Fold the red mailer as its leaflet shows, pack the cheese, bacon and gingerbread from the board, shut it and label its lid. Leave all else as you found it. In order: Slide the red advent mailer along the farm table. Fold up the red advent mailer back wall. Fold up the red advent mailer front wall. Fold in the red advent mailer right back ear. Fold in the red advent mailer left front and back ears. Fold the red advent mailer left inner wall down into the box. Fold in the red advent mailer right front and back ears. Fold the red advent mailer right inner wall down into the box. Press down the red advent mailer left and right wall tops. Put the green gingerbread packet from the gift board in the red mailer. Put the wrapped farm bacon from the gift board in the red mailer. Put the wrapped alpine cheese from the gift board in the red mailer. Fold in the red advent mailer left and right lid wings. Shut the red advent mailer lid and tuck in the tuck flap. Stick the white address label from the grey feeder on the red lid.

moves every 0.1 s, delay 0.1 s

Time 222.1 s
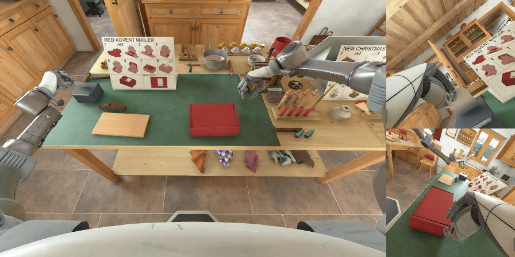C554 R567620383488597481402491518020t516533634i525569636m506569635r489570632e620550312 L341619416502567574498574433000t518454633i524443635m506442635r489447630e373592284 E500554

L501460490t499486495i499511496m500506497
L502472492t499486495
Lt498486495r500501500
L501498500t498486494
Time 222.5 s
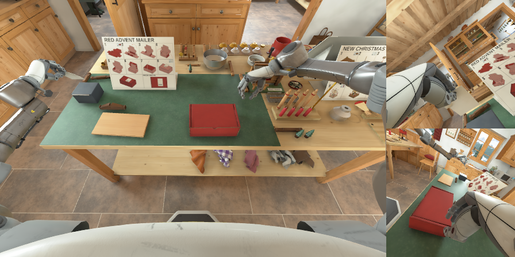C554 R567620383488597481402491518020t516533634i525569636m506569635r489570632e620550312 L341605413502567574498574433000t518454633i525443635m506442635r489448630e365586277 E500554

L500499500501500500500t498486494
Lt498486494
Lt498486494r500501500
Lt498486494
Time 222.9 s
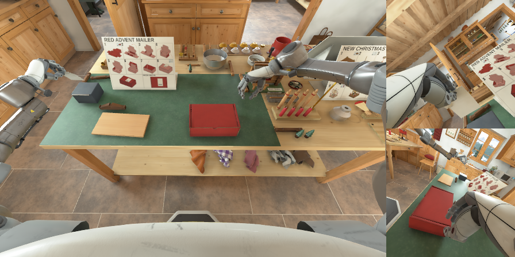C554 R567620383488597481402491518020t516533634i525569636m506569635r489570632e620550312 L341605413502567574498574433000t518454633i525443635m506442635r489449630e365587277 E500554

Lt498486494
L513499497t498486494
L535500492t497486494
L551500488t497486495
